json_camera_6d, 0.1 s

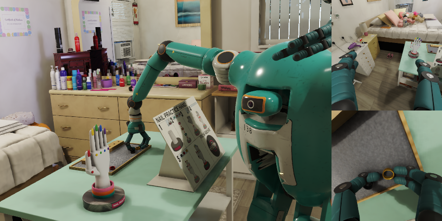R -137 191 1659, 4 97 22, 78 -17 60, 27, tips 0 -23 129, 12 21 130, -12 22 130. L 248 -117 692, -91 39 12, 9 -8 99, 126, tips 0 75 145, 12 -74 147, -12 -74 147. Base. Camera 564, -5 -97 -23
{"right": {"position": [-0.137, 0.191, 1.659], "rotation": [-0.626, -0.145, 0.766, 0.778, -0.169, 0.605], "gripper": 0.027, "thumb": [0.000, -0.023, 0.129], "index": [0.012, 0.021, 0.130], "middle": [-0.012, 0.022, 0.130]}, "left": {"position": [0.248, -0.117, 0.692], "rotation": [-0.401, -0.915, -0.041, 0.092, -0.085, 0.992], "gripper": 0.126, "thumb": [0.000, 0.075, 0.145], "index": [0.012, -0.074, 0.147], "middle": [-0.012, -0.074, 0.147]}, "base": [0.000, 0.000, 0.000]}

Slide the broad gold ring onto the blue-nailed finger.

{"right": {"position": [-0.138, 0.196, 1.660], "rotation": [-0.627, -0.147, 0.765, 0.778, -0.167, 0.605], "gripper": 0.027, "thumb": [0.000, -0.023, 0.129], "index": [0.012, 0.022, 0.131], "middle": [-0.012, 0.022, 0.131]}, "left": {"position": [0.248, -0.117, 0.692], "rotation": [-0.399, -0.916, -0.040, 0.092, -0.084, 0.992], "gripper": 0.126, "thumb": [0.000, 0.075, 0.145], "index": [0.012, -0.074, 0.147], "middle": [-0.012, -0.074, 0.147]}, "base": [0.000, 0.000, 0.000]}
